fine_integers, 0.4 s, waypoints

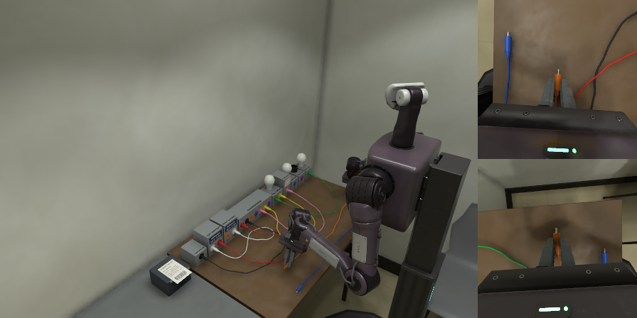R 344 -450 45, 1 -35 -94, -100 -1 0, 10. L 334 218 33, 0 34 -94, 100 0 0, 10. Base. Camera -244 1229 1132, 56 -68 -47, -77 -64 -1
34372,-44973,4459,20399,-20205,3666,1013,33354,21782,3258,-20268,-20368,-3616,1026,0,0,0

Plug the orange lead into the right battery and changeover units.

44192,-38591,13339,21622,-17832,5755,20,43071,21599,7017,-22083,-18677,-3981,13,0,6,2
